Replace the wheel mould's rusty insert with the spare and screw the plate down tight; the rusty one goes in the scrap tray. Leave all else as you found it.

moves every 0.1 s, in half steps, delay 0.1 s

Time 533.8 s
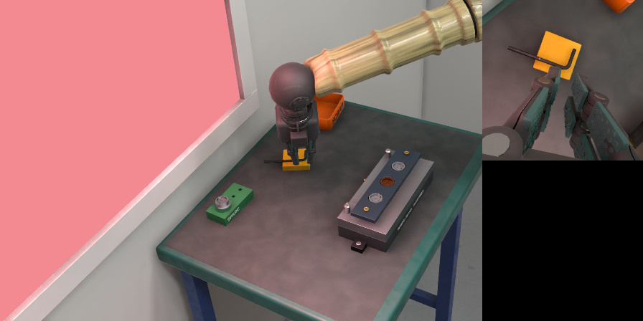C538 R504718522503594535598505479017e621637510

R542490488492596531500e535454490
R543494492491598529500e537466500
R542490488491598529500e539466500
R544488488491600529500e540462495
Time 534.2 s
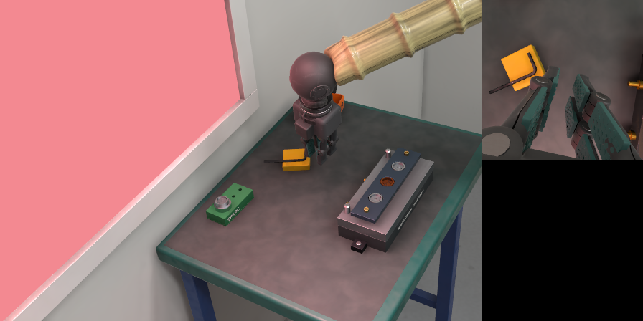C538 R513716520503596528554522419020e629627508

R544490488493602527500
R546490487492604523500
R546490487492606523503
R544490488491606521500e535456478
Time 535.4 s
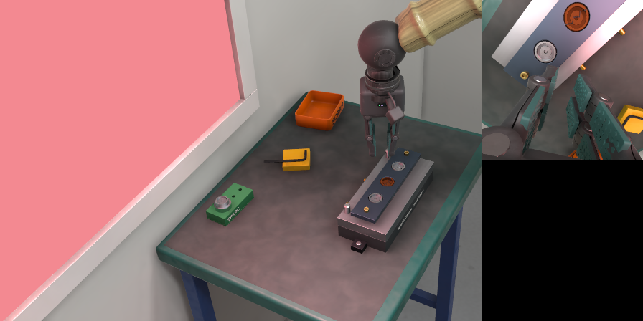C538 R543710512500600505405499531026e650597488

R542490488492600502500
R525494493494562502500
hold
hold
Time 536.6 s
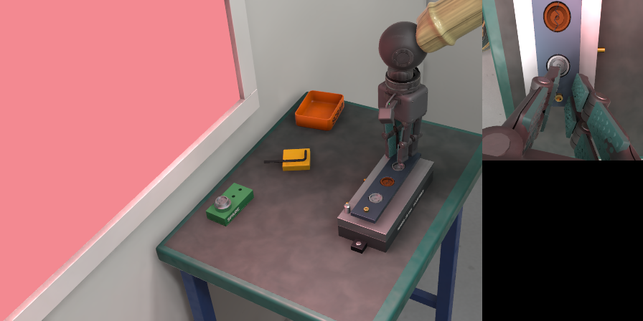C538 R551715510501600499438501578018e651597488

R500506500500500500482e507510519
Re505506511
hold
hold
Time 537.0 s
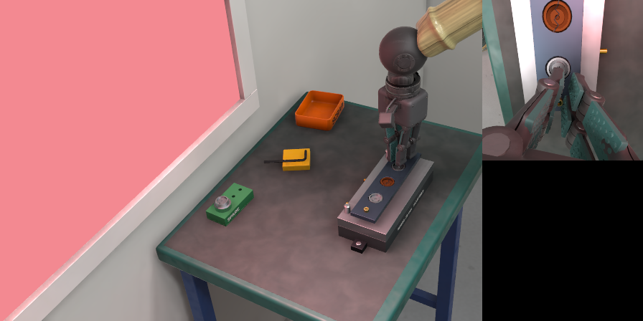C538 R551716510501600500438501578009e652598491

R499500498500492500500
R505500495500452500500
R510500491500406500500
R512500492498388501500
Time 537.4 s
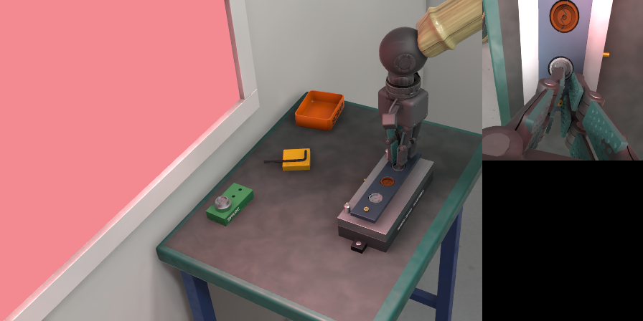C538 R551716509501600500420501560009e657601497

R513500496498384501500
R514500498498384501500
R513500503498384501500
R512500505498386499500e533552559
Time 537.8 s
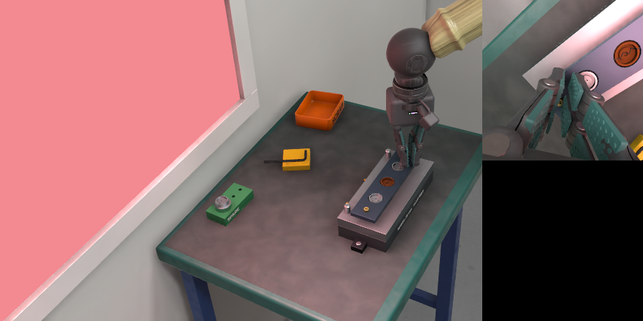C538 R555716509501600501403501475009e666612513

R510500508498390499500e528550550
R509500510498392501500
R507500511498392501500
R503500512500394500500
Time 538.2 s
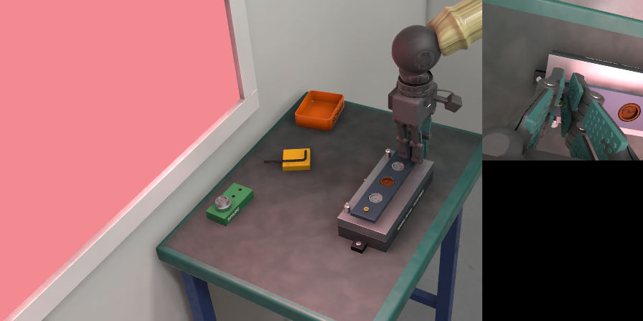C538 R557716511501600500454500411009e672624523

R501500512500396500500
R499500513500396500500
R495500512500396500500
R493500512500394500500
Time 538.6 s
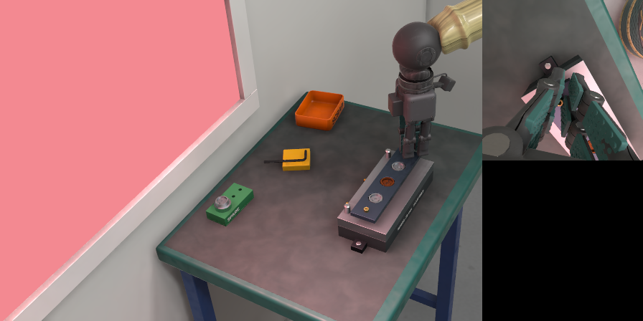C538 R557716514501600500532500405009e673634531

R491500511498398501500
R490500509498400501500
R489500505501400502500
R487500504501398502500
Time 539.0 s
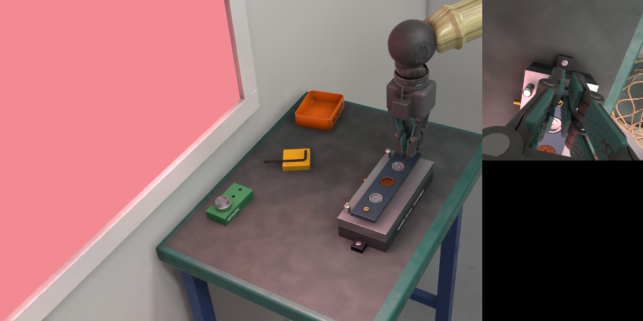C538 R555716516501600500590499456009e673642535

R486500502501398502500
R487500497500396500500
R486500495500396500500
R488500493501396502500
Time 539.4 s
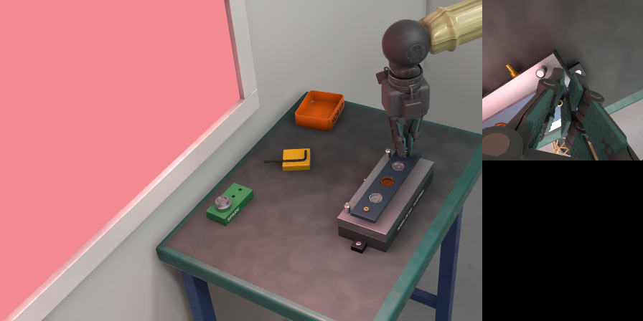C538 R552715516501600500595499532009e670649538

R489500491499394502500
R491500490498394501500
R493500489498404501510
R496500493500444500500
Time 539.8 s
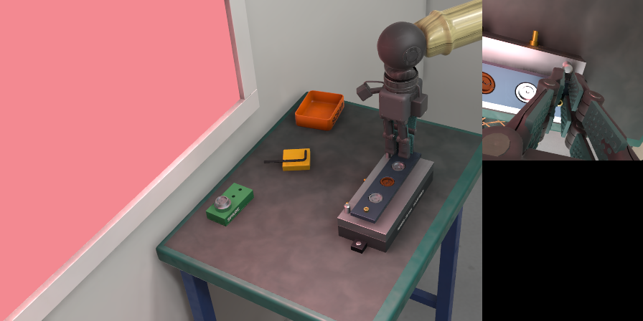C538 R550715514501600500543499590008e668654540

hold
hold
hold
hold
R504500505500544500500
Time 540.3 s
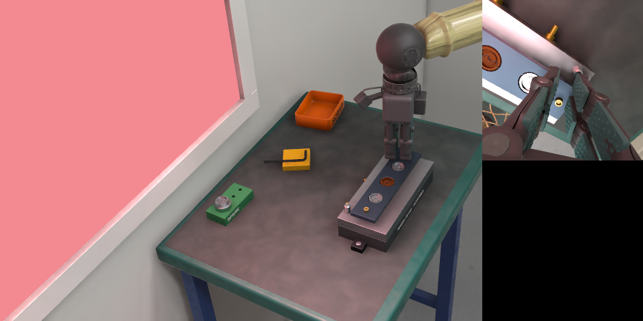C538 R550715514500600501529499596019e667655540

R507500509500588500500
R509500510500604500500
R510498508500606500500
R510498508500606500500
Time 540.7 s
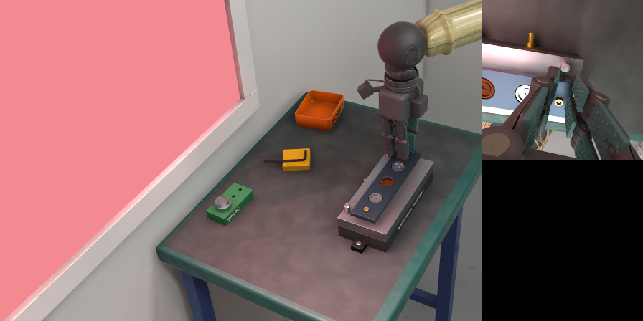C538 R551716515500600500580499560019e670649538

R511500503500604500500
R513500501500604500500
R514498498500604500500
R513498494500600500500
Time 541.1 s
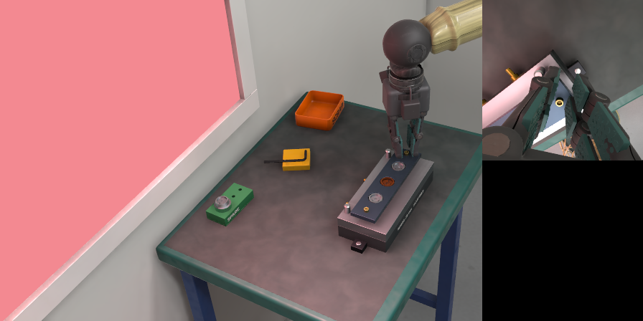C538 R554716516500600500599500485019e673643535

R511498493502600499500
R508500492500602500500
R508500490500600500500
R507498488500600500500
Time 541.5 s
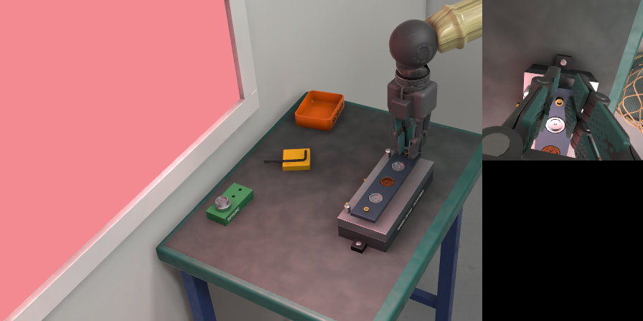C538 R556716515500600500560500420019e674635531

R505498486500600500500
R501500487500604500500
R498500486500606500500
R496498485500606500500
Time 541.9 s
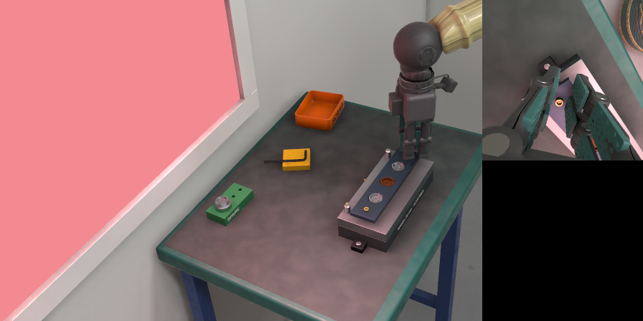C538 R557716512500600500486500401019e672625525

R494500487500604500500
R491500490500606500500
R489498491500610500500
R488498493500614500500
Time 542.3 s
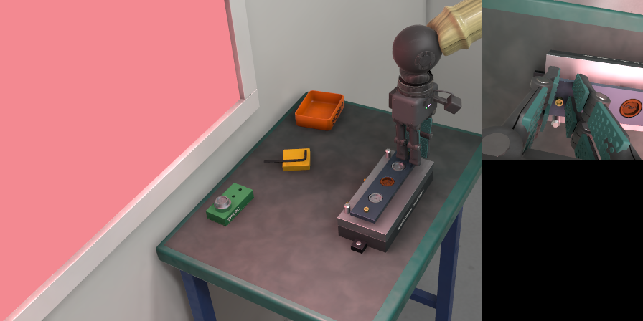C538 R556716509500600500418500442019e667615515

R486500495500616500500
R485498498499614498500
R484498502499614498500
R485500506502616499500
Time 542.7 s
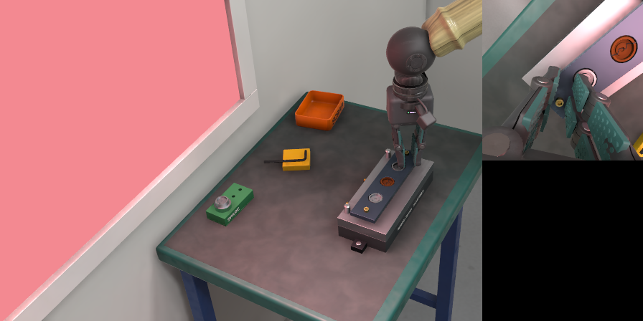C538 R553716509501600499403501526019e659604502

R489500507502608499481
R495498504500566500500
R499498502500522500500
hold
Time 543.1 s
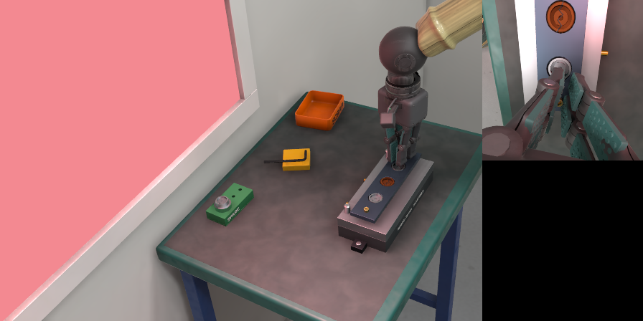C538 R551716510501600499437501578009e654599493

R502498499502490499500
R505500495500450500500
R511500493500406500500e534530557
R513500494498386501500e542540569
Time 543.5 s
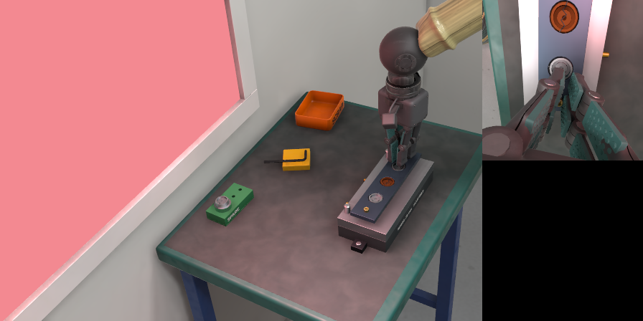C538 R551716509501600500420501560008e657602498

R513500496498384501500
R515500500498384501500
R513500503498384501500
R512500507498386501500
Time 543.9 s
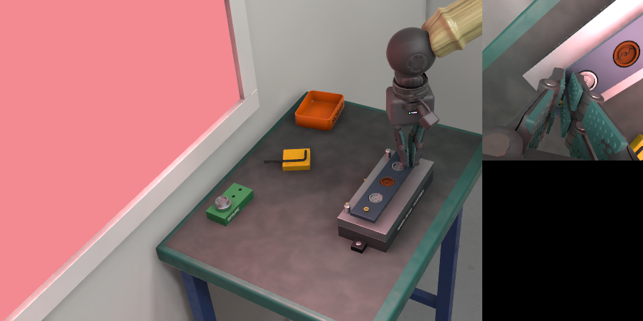C538 R555716509501600500403501476008e666613513

R510500508500388500500
R509500510500392500500
R505500511500394500500
R504500513500394500500
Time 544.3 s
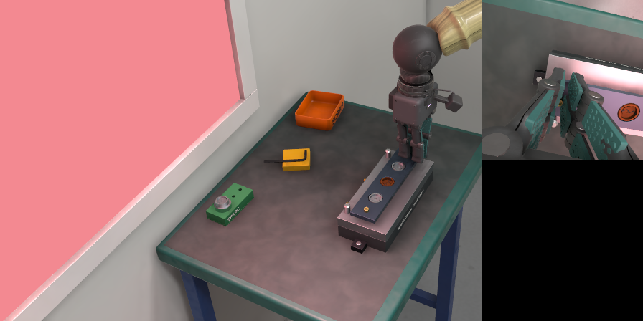C538 R557716511501600500454501411008e672624524

R500500515500394500500
R497500513500396500500
R495500512500398500500
R492500510500398500500
